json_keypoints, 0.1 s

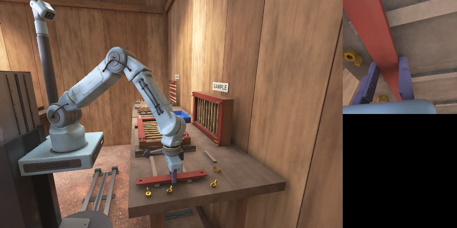R 522 -322 23, 0 0 -100, 0 100 0, 33. Base. Camera 403 -864 391, 21 95 -23, 98 -21 0
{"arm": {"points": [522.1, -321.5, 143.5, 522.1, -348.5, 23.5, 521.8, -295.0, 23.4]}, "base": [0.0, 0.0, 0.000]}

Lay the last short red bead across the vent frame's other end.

{"arm": {"points": [522.1, -321.3, 144.9, 522.0, -332.4, 25.0, 521.9, -311.0, 24.9]}}
